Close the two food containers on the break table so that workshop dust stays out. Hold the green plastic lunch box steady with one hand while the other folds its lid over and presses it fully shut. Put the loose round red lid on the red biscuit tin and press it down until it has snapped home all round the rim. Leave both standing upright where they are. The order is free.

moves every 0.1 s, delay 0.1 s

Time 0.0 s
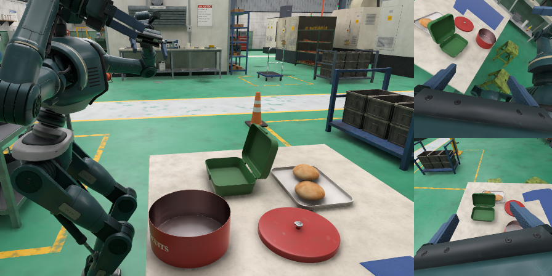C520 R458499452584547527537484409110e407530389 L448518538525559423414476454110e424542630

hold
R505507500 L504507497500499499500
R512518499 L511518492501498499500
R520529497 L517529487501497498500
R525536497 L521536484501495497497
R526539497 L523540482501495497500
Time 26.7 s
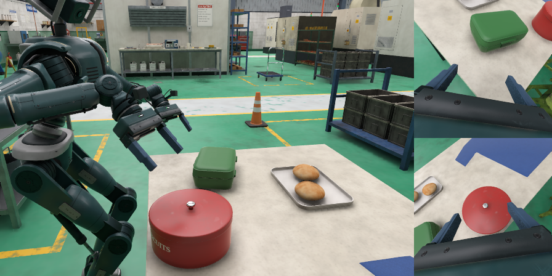C520 R479568406567567467455500411100e377539389 L476596530556567451434500425104e411575623

done
